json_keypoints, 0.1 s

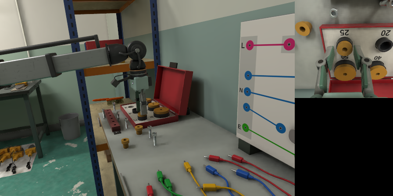R 823 -144 61, 0 0 -100, -1 100 0, 41. Camera 611 -871 310, 30 92 -26, 94 -33 -8
{"arm": {"points": [822.3, -144.4, 181.0, 822.9, -174.4, 60.9, 822.1, -113.8, 61.1]}}

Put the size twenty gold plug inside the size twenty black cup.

{"arm": {"points": [814.3, -161.2, 187.3, 819.5, -190.8, 67.3, 809.4, -131.0, 67.4]}}
